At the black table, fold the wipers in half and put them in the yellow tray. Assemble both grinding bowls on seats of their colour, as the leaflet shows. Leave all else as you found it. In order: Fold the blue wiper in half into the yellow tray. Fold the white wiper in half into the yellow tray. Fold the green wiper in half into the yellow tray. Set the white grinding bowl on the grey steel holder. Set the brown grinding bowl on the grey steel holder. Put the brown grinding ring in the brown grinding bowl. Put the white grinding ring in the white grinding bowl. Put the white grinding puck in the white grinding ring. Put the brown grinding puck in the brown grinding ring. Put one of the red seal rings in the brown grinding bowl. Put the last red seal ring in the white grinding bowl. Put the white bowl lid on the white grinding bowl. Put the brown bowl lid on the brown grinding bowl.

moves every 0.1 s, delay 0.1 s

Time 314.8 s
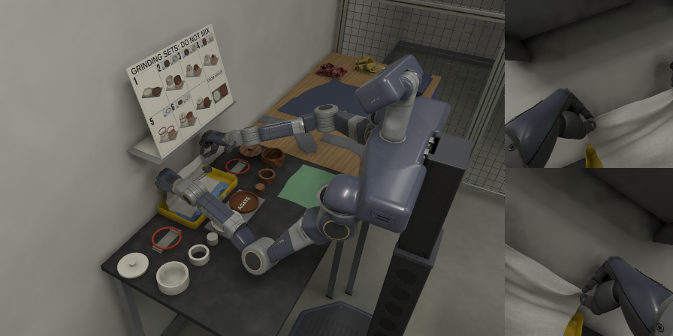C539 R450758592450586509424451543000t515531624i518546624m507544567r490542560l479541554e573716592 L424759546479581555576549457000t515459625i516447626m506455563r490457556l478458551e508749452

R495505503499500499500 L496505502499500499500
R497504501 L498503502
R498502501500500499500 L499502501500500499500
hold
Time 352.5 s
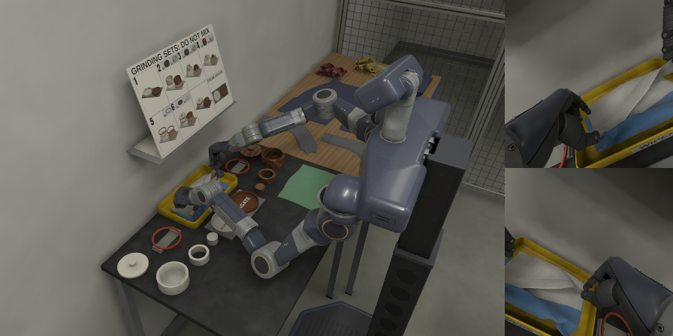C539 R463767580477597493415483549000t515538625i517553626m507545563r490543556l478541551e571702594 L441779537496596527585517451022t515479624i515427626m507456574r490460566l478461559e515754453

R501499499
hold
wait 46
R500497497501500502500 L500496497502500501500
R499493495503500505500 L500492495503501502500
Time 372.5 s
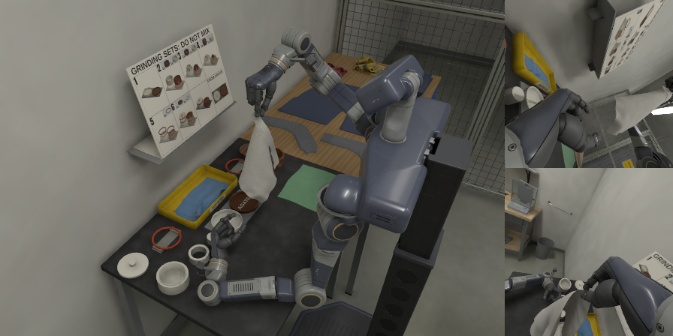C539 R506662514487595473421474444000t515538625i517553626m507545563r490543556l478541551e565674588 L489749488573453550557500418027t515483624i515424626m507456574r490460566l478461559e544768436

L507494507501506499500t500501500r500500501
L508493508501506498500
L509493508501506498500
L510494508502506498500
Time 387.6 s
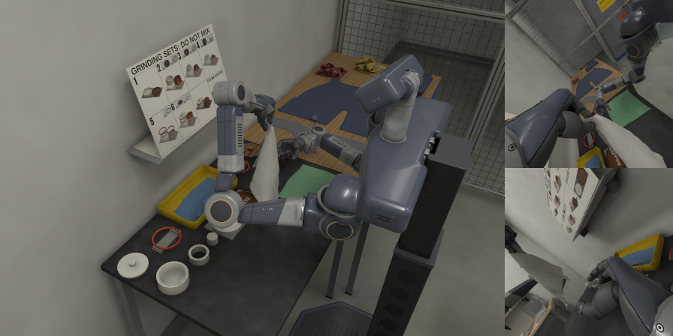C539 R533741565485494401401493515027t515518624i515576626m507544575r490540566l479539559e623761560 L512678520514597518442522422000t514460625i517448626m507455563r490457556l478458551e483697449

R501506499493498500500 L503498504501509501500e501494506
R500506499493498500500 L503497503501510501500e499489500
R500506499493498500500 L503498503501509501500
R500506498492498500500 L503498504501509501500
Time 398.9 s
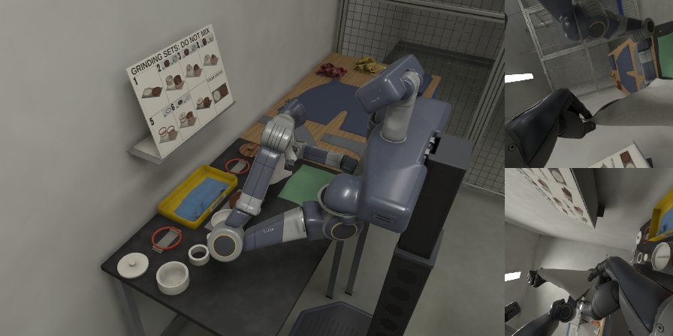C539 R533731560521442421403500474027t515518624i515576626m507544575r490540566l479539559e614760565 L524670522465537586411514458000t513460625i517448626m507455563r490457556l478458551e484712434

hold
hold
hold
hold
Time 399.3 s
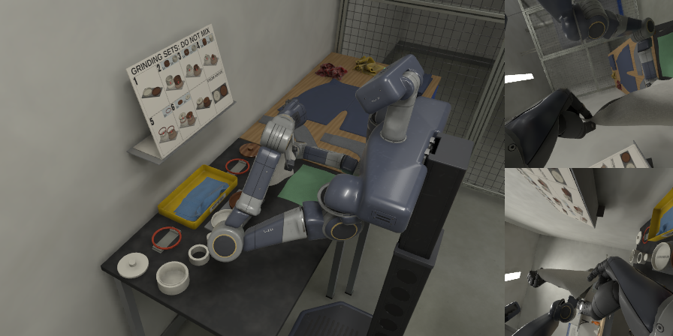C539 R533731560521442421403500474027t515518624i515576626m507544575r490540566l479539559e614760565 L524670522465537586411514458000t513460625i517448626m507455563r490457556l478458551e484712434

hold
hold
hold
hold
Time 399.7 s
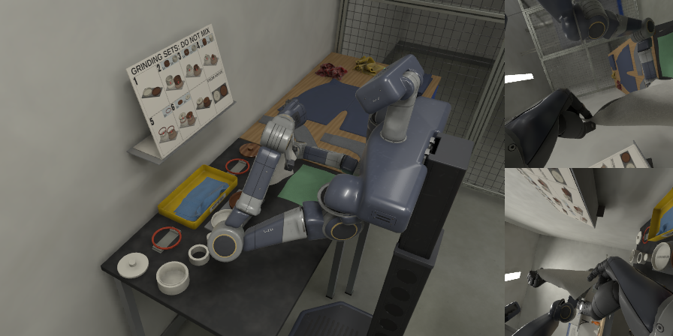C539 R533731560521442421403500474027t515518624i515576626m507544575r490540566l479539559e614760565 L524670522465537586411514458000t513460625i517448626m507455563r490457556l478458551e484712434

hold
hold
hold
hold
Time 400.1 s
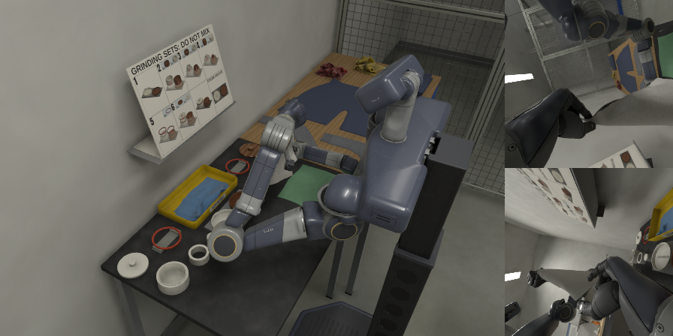C539 R533731560521442421403500474027t515518624i515576626m507544575r490540566l479539559e614760565 L524670522465537586411514458000t513460625i517448626m507455563r490457556l478458551e484712434

hold
hold
hold
hold
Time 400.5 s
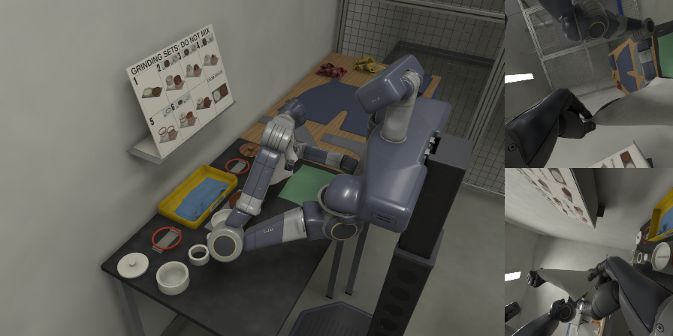C539 R533731560521442421403500474027t515518624i515576626m507544575r490540566l479539559e614760565 L524670522465537586411514458000t513460625i517448626m507455563r490457556l478458551e484712434

hold
hold
hold
hold
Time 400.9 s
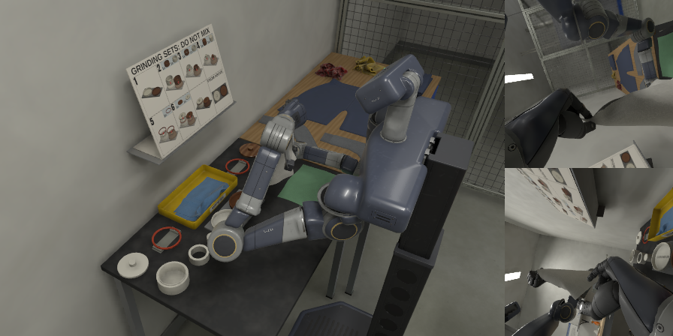C539 R533731560521442421403500474027t515518624i515576626m507544575r490540566l479539559e614760565 L524670522465537586411514458000t513460625i517448626m507455563r490457556l478458551e484712434

hold
hold
hold
hold
hold
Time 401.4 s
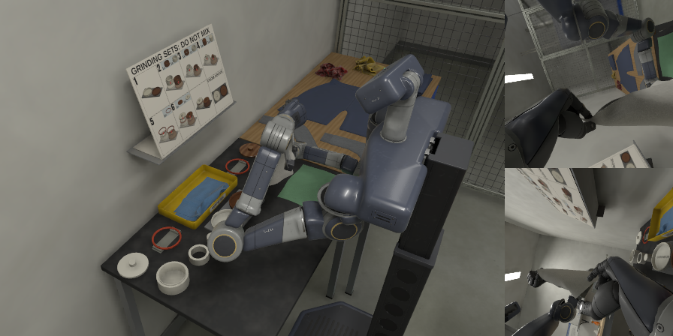C539 R533731560521442421403500474027t515518624i515576626m507544575r490540566l479539559e614760565 L524670522465537586411514458000t513460625i517448626m507455563r490457556l478458551e484712434

hold
hold
hold
hold
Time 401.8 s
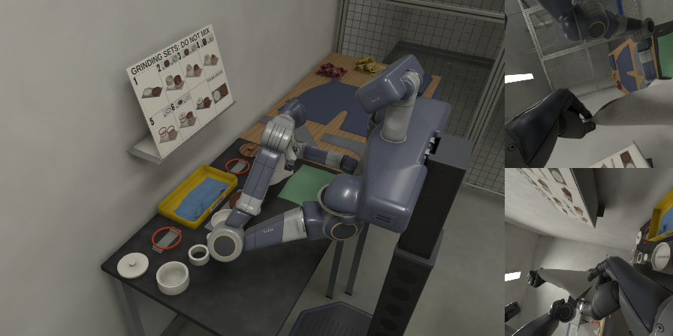C539 R533731560521442421403500474027t515518624i515576626m507544575r490540566l479539559e614760565 L524670522465537586411514458000t513460625i517448626m507455563r490457556l478458551e484712434

hold
hold
hold
hold
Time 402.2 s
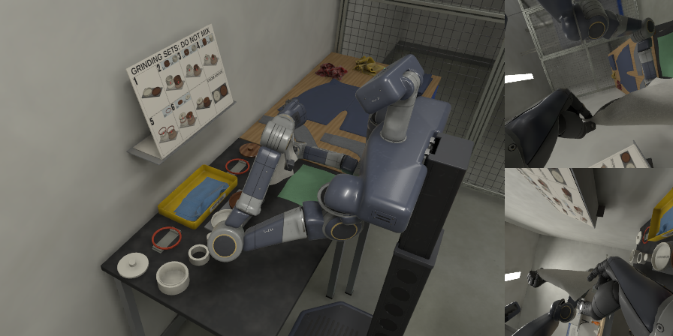C539 R533731560521442421403500474027t515518624i515576626m507544575r490540566l479539559e614760565 L524670522465537586411514458000t513460625i517448626m507455563r490457556l478458551e484712434

hold
hold
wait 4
R503499500501502500500 L500500499
R505500501501503500500 L500500500
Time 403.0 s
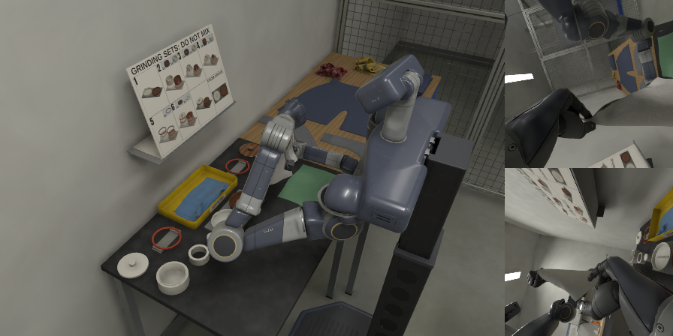C539 R533731560521442421403500474027t515518624i515576626m507544575r490540566l479539559e614760565 L524670522465537586411514458000t513460625i517448626m507455563r490457556l478458551e484712434

R507500501501505501500 L500500500500499500500
R508500501501507501500 L499499500
R509500501501508500500 L499499500500498501500
R509500501501508500500 L499500500500497500500
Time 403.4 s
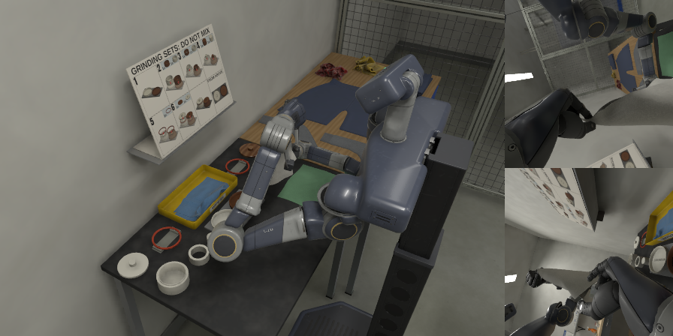C539 R535731560515444419402500482027t515518624i515576626m507544575r490540566l479539559e617761561 L523670522464537586411514457000t513460625i517448626m507455563r490457556l478458551e484712434

R508500501501508500500 L498500500500497500500
R508500501501508500500 L497499501500497500500
R507500500501508500500 L498499501500497500500
R506500499501508501500 L498500501500496500500
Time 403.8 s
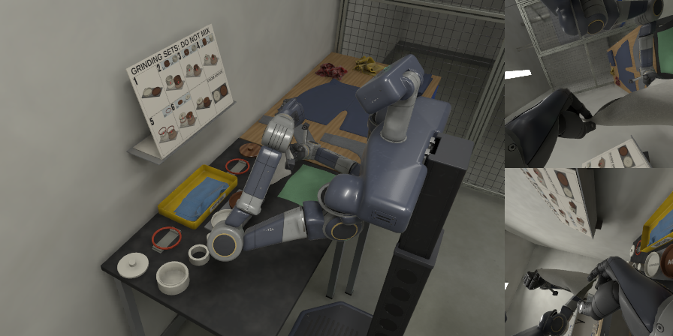C539 R538731561505445417400500494027t515518624i515576626m507544575r490540566l479539559e620764552 L522670523461537584413514453000t513460625i517448626m507455563r490457556l478458551e484711434

R506500499501508501500 L498500501500496501500
R506500499501508500500e500504481 L497499501500496501500
R505500499501508500500 L497499501500496500500
R505500499501508500500 L497500501500496500500
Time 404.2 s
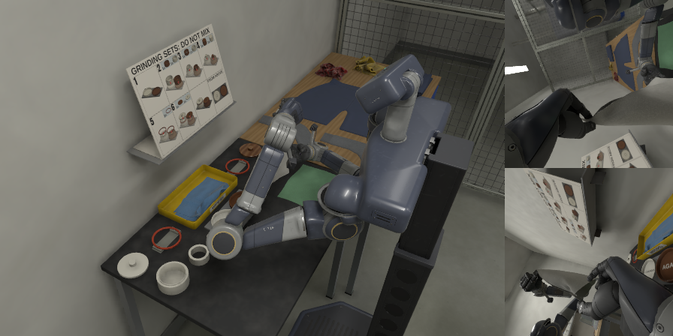C539 R540732561494446416400500507027t515518624i515576626m507544575r490540566l479539559e620767543 L520670524456537582416514448000t513460625i517448626m507455563r490457556l478458551e484709433

R504500499501508500500 L497500501500495500500
R503500499501508500500 L497499502500495500500
R503500499501507501500 L497499502500495500500
R503500499500507501500 L497500502500495500500
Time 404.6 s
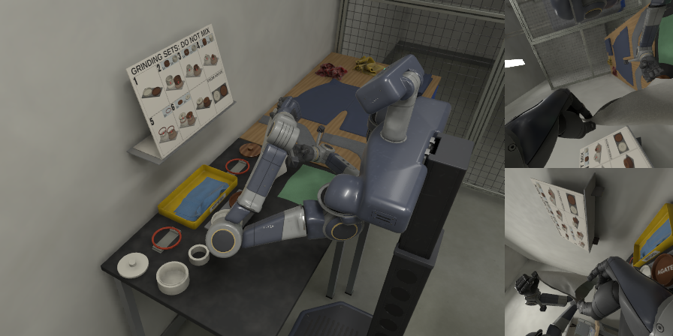C539 R541732561483447417402500520027t515518624i515576626m507544575r490540566l479539559e616768532 L518670525450537578420514442000t513460625i517448626m507455563r490457556l478458551e483706433

R502500498501508500500 L497500502500495501500
R501500498501508500500 L497500502501495501500
R500500498501507500500e488498482 L497499502501494500500
R500500497501507500500 L497499502500494500500
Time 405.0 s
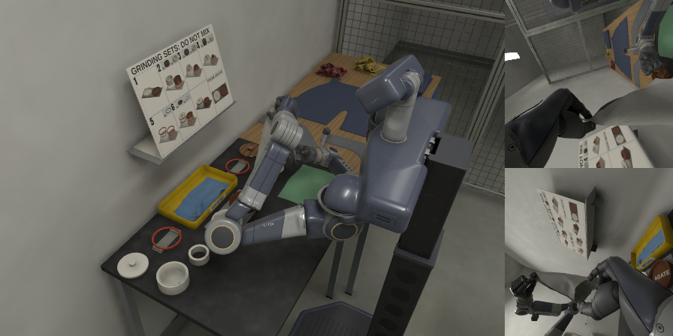C539 R541732561474448419405500531027t515518624i515576626m507544575r490540566l479539559e608768522 L516670526444537574424514436000t513460625i517448626m507455563r490457556l478458551e483704433

R499500496500507500500e490497481 L497500503500493500500
R499500495500508500500e491496481 L496500503500493500500
R498500494501508500500e492495482 L495499503500492500500
R498500494501507500500e492495483 L495499503500492500500
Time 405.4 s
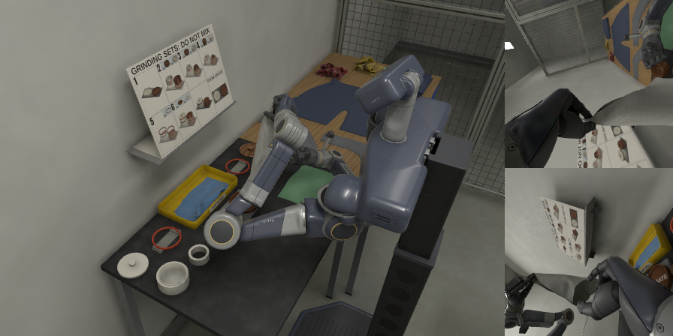C539 R540733559464448422409500542027t515518624i515576626m507544575r490540566l479539559e603766513 L513671527437537568431514429000t513460625i517448626m507455563r490457556l478458551e482700434

R497500494501507500500e493494483 L496500503500492500500
R496500494501507500500e494494482 L495500504500491500500
R495500493501507500500e495493482 L495499504500491501500
R495500493500507500500e496492481 L495499504500490501500
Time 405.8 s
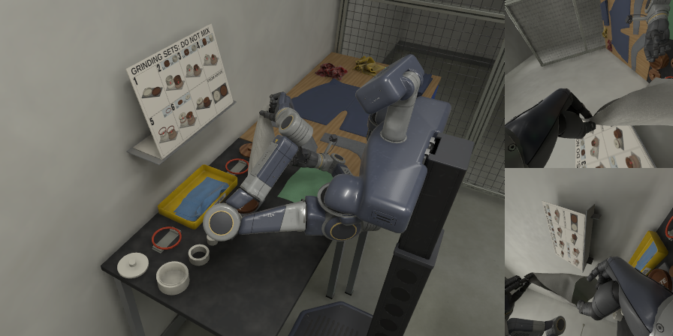C539 R538733557455449426414500552027t515518624i515576626m507544575r490540566l479539559e600764505 L510671528429537559441514420000t513460625i517448626m507455563r490457556l478458551e482695436

R495500492500507500500e495491481 L495499504500490500500
R494500492500507500500e494491481 L495499505500490500500
R494500492501507500500 L495499504500491500500
R495500494501506499500 L496500503500492500500
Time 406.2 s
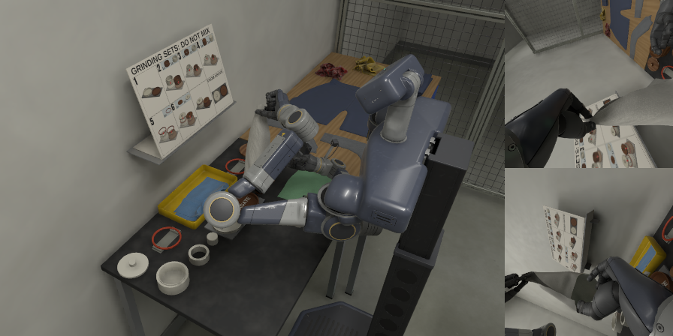C539 R534733554448449431421500561027t515518624i515576626m507544575r490540566l479539559e597760497 L507670530420537548454514412000t513460625i516448626m507455563r490457556l478458551e482688440

R496499495500504500500 L497500502500494500500
R497500496500503500500 L498499502500496501500
hold
hold
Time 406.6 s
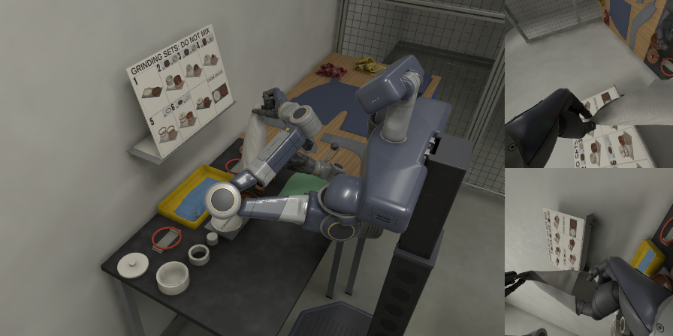C539 R532733552442450435425500567027t515518624i515576626m507544575r490540566l479539559e596757491 L505670531416537540462513408000t513460625i516448626m507455563r490457556l478458551e483684443

hold
hold
hold
L502500500
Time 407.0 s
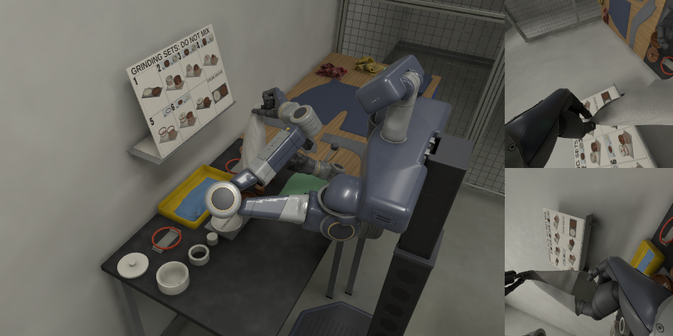C539 R532733552442450435426500567027t515518624i515576626m507544575r490540566l479539559e596756491 L504670531416537540463513408000t513460625i516448626m507455563r490457556l478458551e483684443

L502500501
hold
R502499501
hold
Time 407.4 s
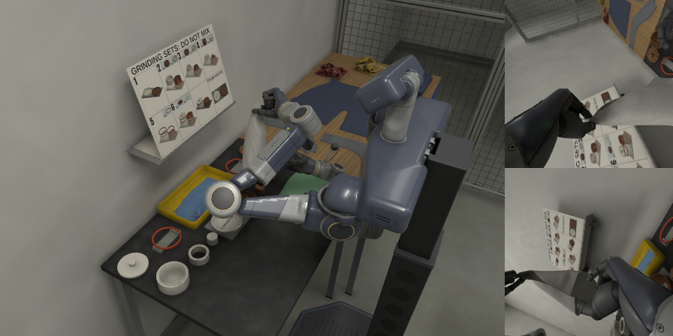C539 R532733552442450435425500567027t515518624i515576626m507544575r490540566l479539559e596756491 L505671531416537540463513408000t513460625i516448626m507455563r490457556l478458551e483684444

R501500500
hold
hold
hold
hold
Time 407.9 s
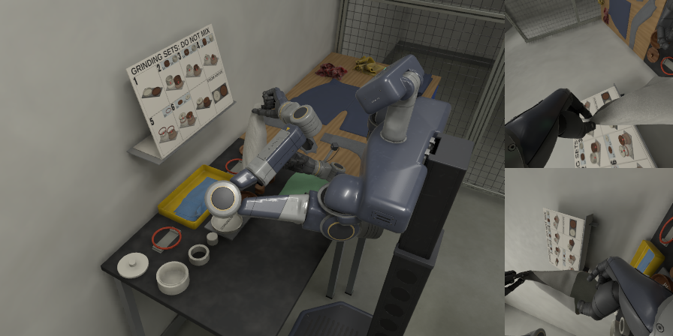C539 R532734552442450435425500567027t515518624i515576626m507544575r490540566l479539559e596757492 L505671531416537540463513408000t513460625i516448626m507455563r490457556l478458551e483684444

hold
hold
hold
hold
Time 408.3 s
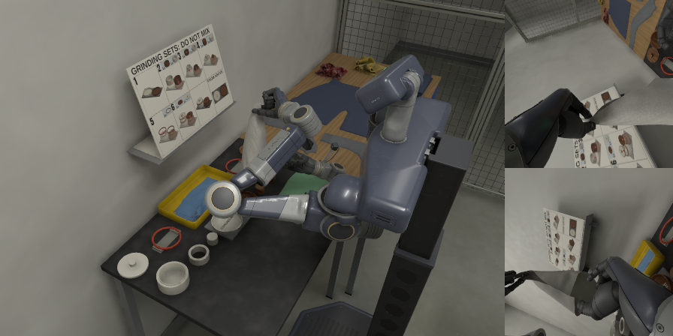C539 R532734552442450435425500567027t515518624i515576626m507544575r490540566l479539559e596757492 L505671531416537540463513408000t513460625i516448626m507455563r490457556l478458551e483684444

hold
hold
hold
hold
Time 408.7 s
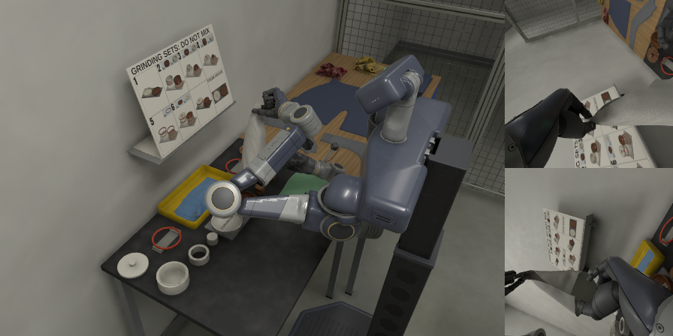C539 R532734552442450435425500567027t515518624i515576626m507544575r490540566l479539559e596757492 L505671531416537540463513408000t513460625i516448626m507455563r490457556l478458551e483684444

hold
hold
hold
hold
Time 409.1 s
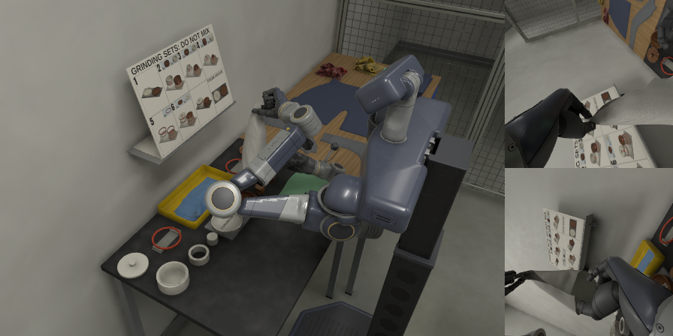C539 R532734552442450435425500567027t515518624i515576626m507544575r490540566l479539559e596757492 L505671531416537540463513408000t513460625i516448626m507455563r490457556l478458551e483684444

hold
hold
hold
hold
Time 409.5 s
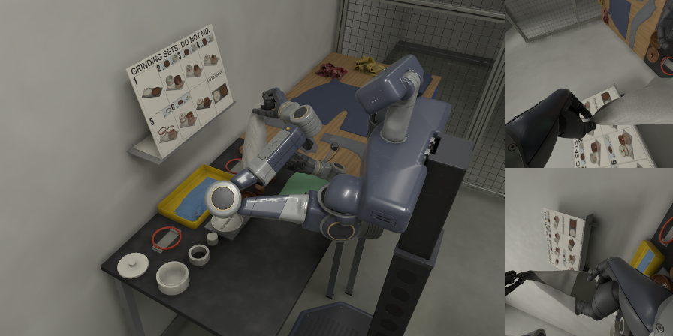C539 R532734552442450435425500567027t515518624i515576626m507544575r490540566l479539559e596757492 L505671531416537540463513408000t513460625i516448626m507455563r490457556l478458551e483684444

hold
hold
hold
hold
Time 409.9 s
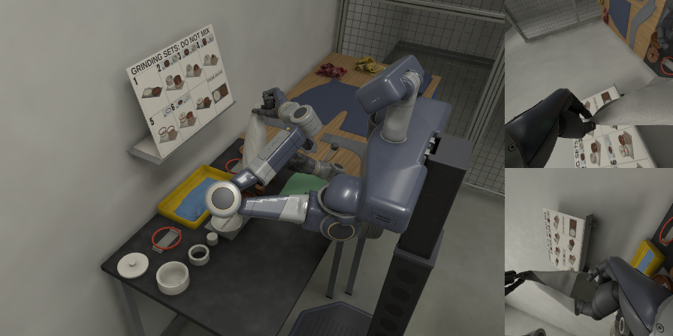C539 R532734552442450435425500567027t515518624i515576626m507544575r490540566l479539559e596757492 L505671531416537540463513408000t513460625i516448626m507455563r490457556l478458551e483684444

hold
hold
hold
hold
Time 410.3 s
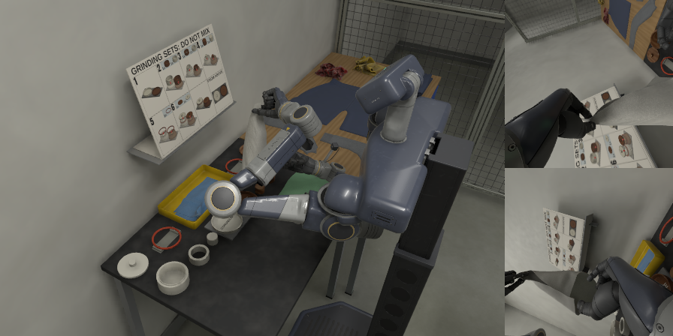C539 R532734552442450435425500567027t515518624i515576626m507544575r490540566l479539559e596757492 L505671531416537540463513408000t513460625i516448626m507455563r490457556l478458551e483684444

hold
hold
hold
hold
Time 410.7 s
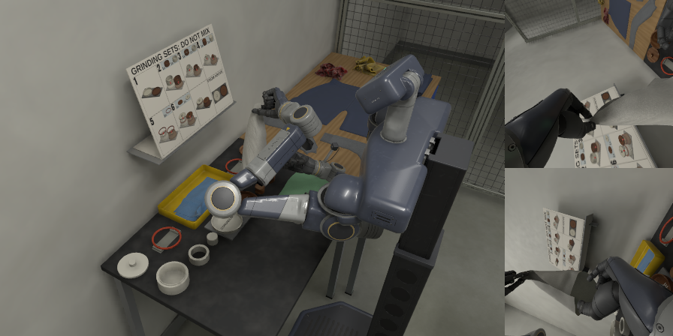C539 R532734552442450435425500567027t515518624i515576626m507544575r490540566l479539559e596757492 L505671531416537540463513408000t513460625i516448626m507455563r490457556l478458551e483684444

hold
hold
hold
hold
R499499499499498501500t500505500i500494500
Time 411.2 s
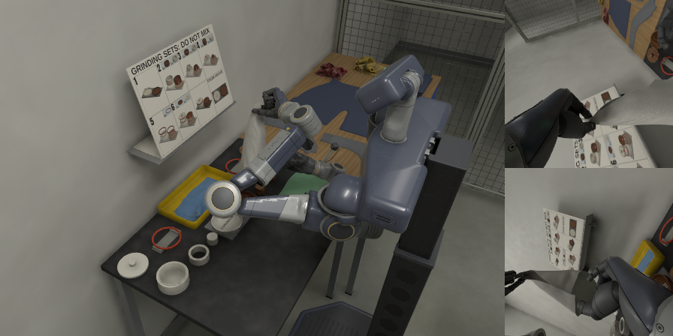C539 R532734552442450435425500567027t515518624i515576626m507544575r490540566l479539559e596757492 L505671531416537540463513408000t513460625i516448626m507455563r490457556l478458551e483684444

R496499498499495501500
R492499498499493501500t500505500i500494500
R490499497499492501500t500501500i500498500
R490499497498491501500t500504500i500494499m500500499r500500499
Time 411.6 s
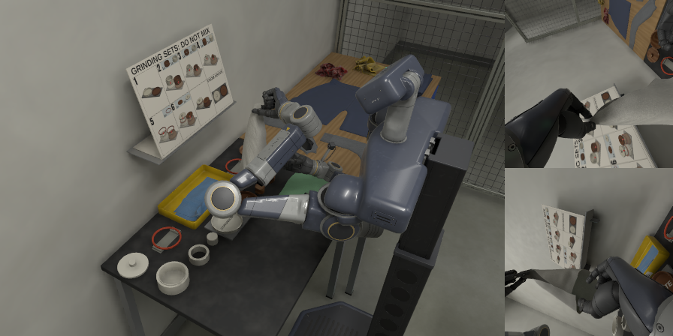C539 R530733551447449432421500562019t515523624i515570626m507543575r490540566l479539559e597759495 L505671531416537540463513408000t513460625i516448626m507455563r490457556l478458551e483684444

R489498496498490501500t500502500i500499500m499500500r499500500
R489498495498491501500t500503499i500496499m499500500r500500499
R490498495498492501500t500501500i500502500r500500501
R491497495499492501500r500500501
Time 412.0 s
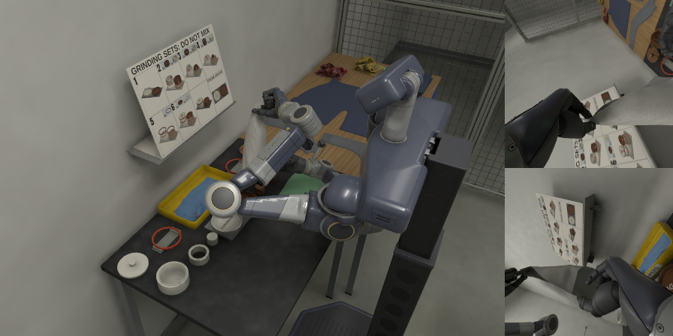C539 R525733550458446427413500550015t515526624i515567625m506543574r490540566l479539559e601763503 L505671531416537540463513408000t513460625i516448626m507455563r490457556l478458551e483684444

R492497494499493500500t500499500r500500501
R493497493499494500500t500499500r500500499
R494496492499495501500r500500499
R495496492499497500500e501501504
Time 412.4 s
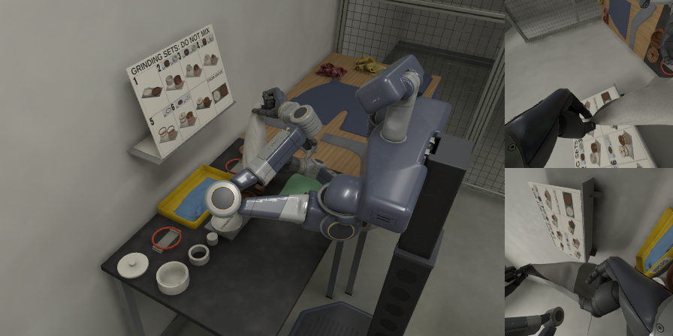C539 R521731547467445423408500539016t515525624i515568625m506544574r490540566l479539560e605766511 L505671531416537540463513408000t513460625i516448626m507455563r490457556l478458551e483684444

R495496492499498500500e499500500
R496496491499498500500
R497495491500498500500
R497494491500498500500
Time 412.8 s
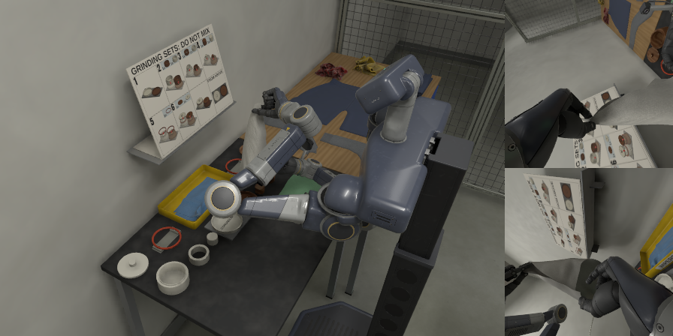C539 R519730544471443423406500535016t515525624i515568625m506544574r490540566l479539560e605766511 L505671531416537540463513408000t513460625i516448626m507455563r490457556l478458551e483684444

R497494491499498500500
R497493491499498501500
R497493491500498501500
R497493491
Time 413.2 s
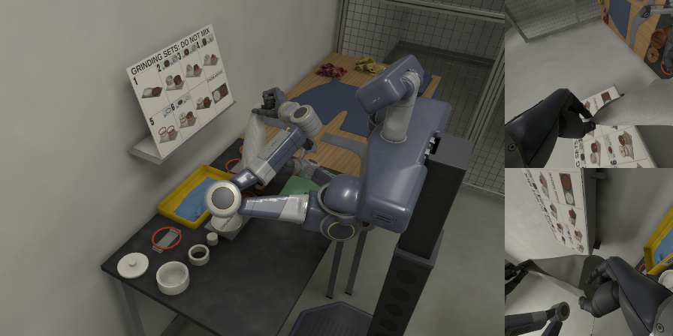C539 R517727540474442423405500532016t515525624i515568625m506544574r490540566l479539560e606766512 L505671531416537540463513408000t513460625i516448626m507455563r490457556l478458551e483684444

R498493491500499500500
R499493491
R499493492
R500495494
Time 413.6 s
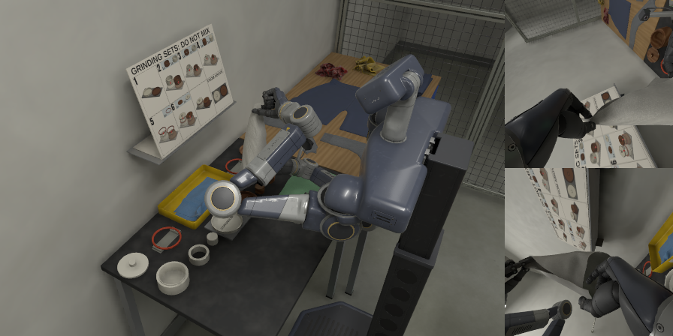C539 R516724536475443422405499531016t515525624i515568625m506544574r490540566l479539560e606766511 L505671531416537540463513408000t513460625i516448626m507455563r490457556l478458551e483684444

R501497496
R501498498
hold
hold
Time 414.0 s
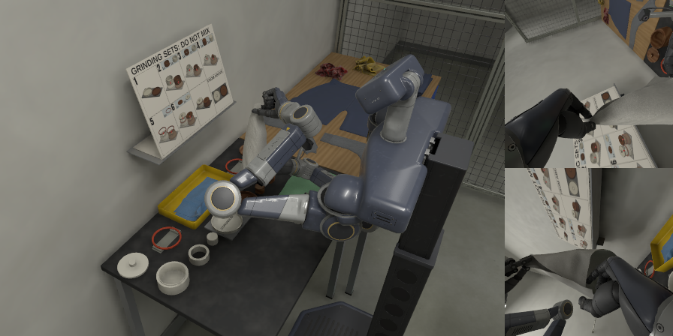C539 R515723534475443422405499531016t515525624i515568625m506544574r490540566l479539560e606766509 L505671531416537540463513408000t513460625i516448626m507455563r490457556l478458551e483684444

hold
R501501498t500504500i500496500
R500502495
R499502494t500504500i500495500
R499502495500499499500t500504500i500495500
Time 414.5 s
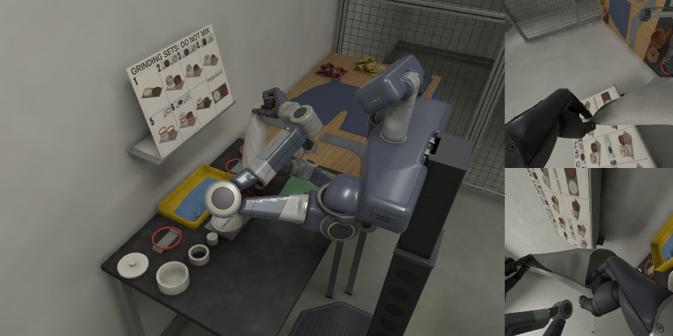C539 R515723533475442422405499531012t515528624i516566625m506543574r490540566l479539560e606765509 L505671531416537540463513408000t513460625i516448626m507455563r490457556l478458551e483684444

Ri500495500
R501500499500500500500t499503500i500495500
Rt500504500i501495500
Rt500504500i501495500
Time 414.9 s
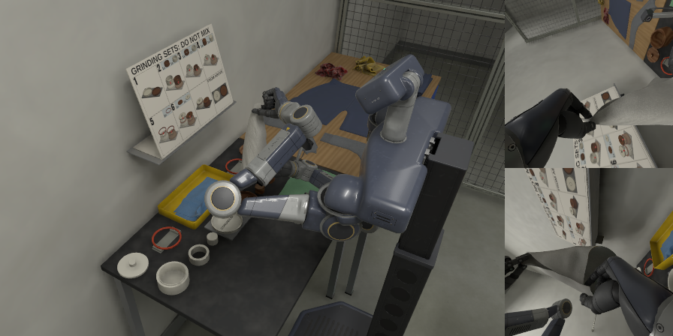C539 R514724532475443422405500530005t515532624i516560626m506543574r490540566l479539560e606765508 L505671531416537540463513408000t513460625i516448626m507455563r490457556l478458551e483684444

Rt500504500i500495500
Rt500504500i500495500
Rt500504500i501495499
Rt500504500i501494498
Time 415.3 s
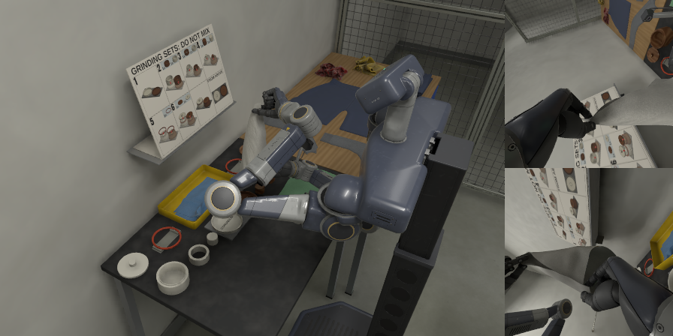C539 R514724532475442422405500530000t515537624i516554626m506543574r490540566l479539560e606765508 L505671531416537540463513408000t513460625i516448626m507455563r490457556l478458551e483684444

Rt500505500i501495498
Rt500506500
Rt500507499i500496499
Rt500506498i500496499
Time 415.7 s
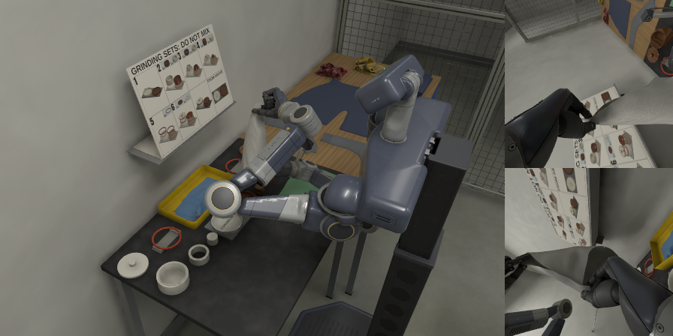C539 R514724532475443422405500530000t515539625i517552625m506543574r490540566l479539560e606765508 L505671531416537540463513408000t513460625i516448626m507455563r490457556l478458551e483684444

Rt501510496i501491497m501500498r500500498l500500498
Rt501513495i502488496m501500497r500500497
Rm500500497r500500497l501500497
Rm500500497r500500497
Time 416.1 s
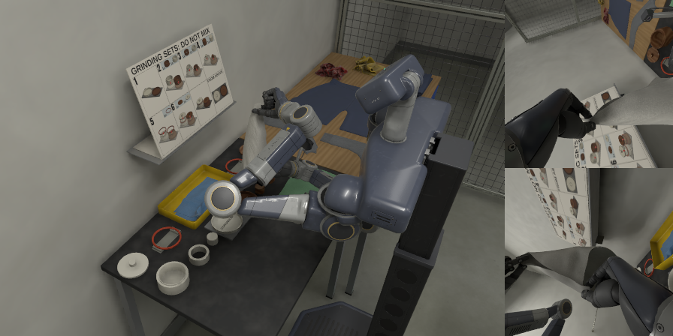C539 R514724532475443422405500530000t514539625i517552626m507544572r490540564l479539558e606765508 L505671531416537540463513408000t513460625i516448626m507455563r490457556l478458551e483684444

Rm500500497r500500497l501500498
Rm500500497r500500497l500500498
Rm500500497r500500497l500500498
Rm500500497l500500498 L501499499500499499500
